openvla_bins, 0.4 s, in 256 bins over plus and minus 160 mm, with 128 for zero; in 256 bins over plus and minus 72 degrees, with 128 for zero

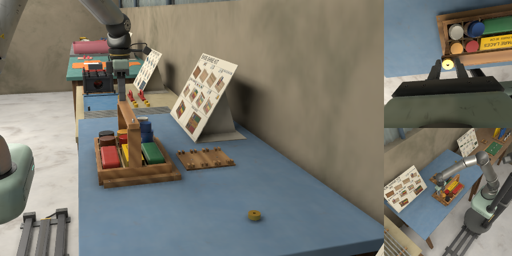R -227 -104 1295, 0 96 28, 23 28 -93, 34. Base. Camera 441, 0 -96 -28

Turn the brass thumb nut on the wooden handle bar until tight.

128 128 128 128 50 105 80 128 128 128
